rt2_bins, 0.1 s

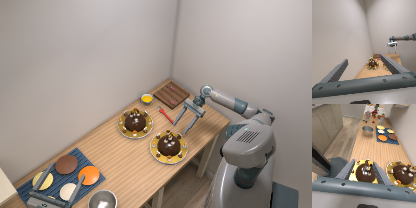R 367 -440 1101, 30 70 -64, 92 -39 0, 70. L 684 133 1337, 10 -99 -7, -99 -10 -8, 128. Base. Camera 207 482 2342, 21 -63 -75, -93 -37 5

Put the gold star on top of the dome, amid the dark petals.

0 120 128 128 128 128 128 116 128 128 128 128 128 128 0 128 128 128
